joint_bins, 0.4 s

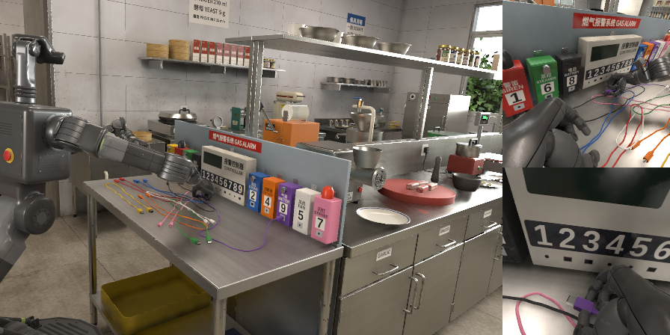R joints 63 57 -75 88 36 -43 98, 613 -332 -3, 31 40 -87, 79 -61 0, 4, tips 19 33 106, 18 59 108, 6 43 71, -10 40 63, -21 39 57. L joints 65 8 -31 57 79 -83 -3, 574 -17 135, -47 -47 -74, -71 70 0, 13, tips 15 -27 124, 15 -66 125, 6 -44 74, -10 -41 66, -21 -39 59. Torso joints 251. Base. Camera -834 -1271 526, 88 42 -21, 44 -89 6

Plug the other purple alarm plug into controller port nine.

148 143 127 155 136 95 141 0 128 129 127 128 128 128 128 128 124 128 128 124 128 129 127 127 129 128 131 128 128 130 35 128 128 128 128 128 128 128 128 128 128 128 128 128 128 128 127 128 128 128
